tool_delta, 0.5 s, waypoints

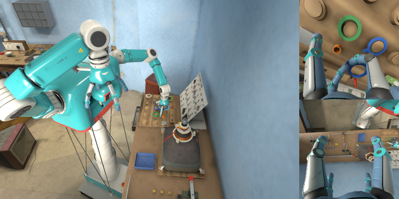R -150 388 492, 0 100 0, 80 -1 60, 126, tips 0 -73 123, 72 0 123, 0 72 123, -72 0 123. L 105 1034 1126, -1 100 0, -94 -1 35, 5, tips 0 9 111, 82 0 119, 0 -10 111, -87 0 116. Base. Camera 1806, -1 63 77, 100 1 0

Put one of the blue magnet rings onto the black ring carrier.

R500500500 L448564501500500510495t500496497i500500500m500505496r500500500 B500500500
